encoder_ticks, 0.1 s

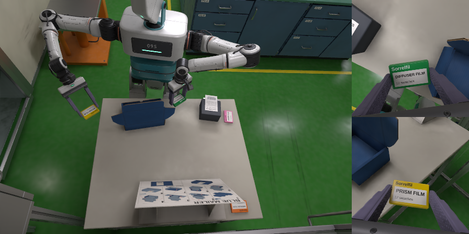R joints 95 97 -103 125 102 -47 -28, 413 -304 920, 43 48 -77, 75 -67 0, 84. L joints 124 45 -117 142 -77 71 -46, 273 165 925, 1 1 -100, 70 -72 0, 84. Torso joints 333. Base. Camera 961 120 1885, -51 4 -86, -8 99 9
3126,3155,881,3473,3212,1512,1734,84,3455,2556,714,3664,1168,2859,1524,84,333,0,0,2048

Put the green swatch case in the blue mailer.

3126,3156,881,3474,3213,1513,1733,80,3407,2415,774,3592,1185,2834,1498,81,333,0,0,2048
